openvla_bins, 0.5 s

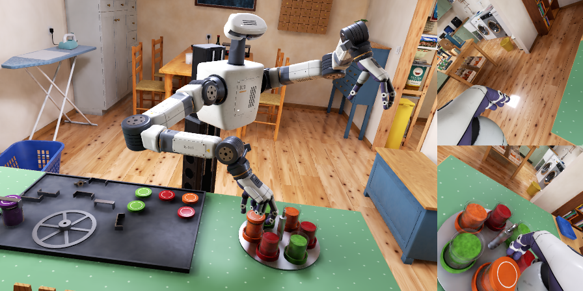R 116 211 996, -9 91 41, 90 25 -35, 66, tips 15 6 124, 23 87 125, 6 87 126, -10 40 63, -22 39 56. L 496 -148 1077, -9 91 42, -75 -33 57, 96, tips 15 12 123, 21 -106 124, 4 -106 125, -13 -107 122, -28 -104 102. Base. Camera 684, 9 -91 -42

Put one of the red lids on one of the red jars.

115 90 117 128 140 133 179 128 128 128 128 128 128 128 128 128 128 128 129 128 128 130 128 128 128 128 128 128 255 128 128 128 128 128 128 128 128 128 128 128 128 128 128 128 128 128 128
